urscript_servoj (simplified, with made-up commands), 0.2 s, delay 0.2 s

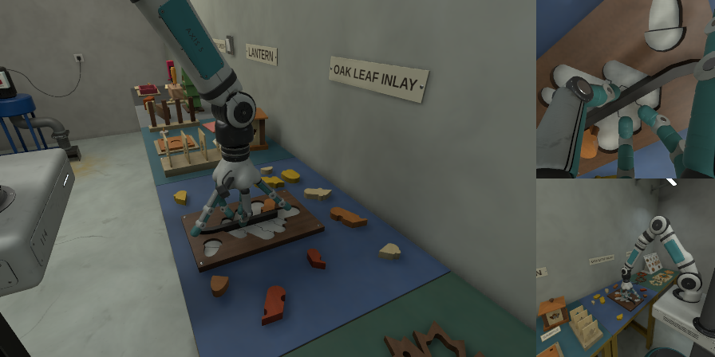R joints -10 27 122 -2 33 -81, 486 71 40, -2 -3 -100, -6 100 -2, 31, tips 0 -24 147, 111 -36 131, 13 19 147, -14 19 147, -112 -36 130. Torso joints 706. Base. Camera 330 -461 439, 35 80 -48, 92 -40 -1
servoj([-0.1745, 0.4744, 2.1262, -0.0375, 0.5677, -1.4192])
rq_move(205)
set_thumb([0.000, -0.024, 0.147])
set_index([0.111, -0.036, 0.131])
set_middle([0.013, 0.019, 0.147])
set_ring([-0.014, 0.019, 0.147])
set_little([-0.112, -0.036, 0.130])
set_torso([0.706])
set_base([0.000, 0.000, 0.0000])

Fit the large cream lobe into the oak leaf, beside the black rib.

servoj([-0.1781, 0.4861, 2.0384, -0.0336, 0.6451, -1.3706])
rq_move(194)
set_thumb([0.000, -0.029, 0.147])
set_index([0.113, -0.037, 0.129])
set_middle([0.016, 0.023, 0.147])
set_ring([-0.017, 0.023, 0.147])
set_little([-0.113, -0.037, 0.129])
set_base([0.000, 0.000, -0.0001])
